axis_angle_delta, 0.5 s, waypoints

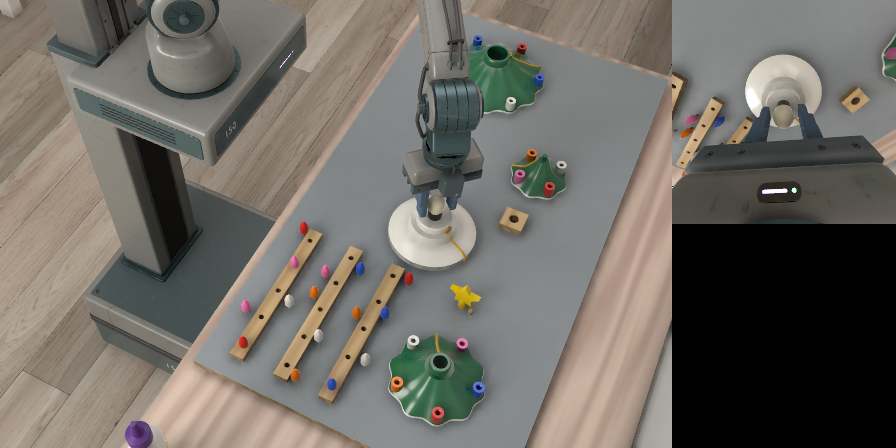R 563 -75 94, 0 0 -100, 72 70 0, 39. Base. Camera 786 -860 1155, -27 52 -81, 89 46 0

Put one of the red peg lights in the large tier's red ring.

position: 0.0 -0.1 1.3
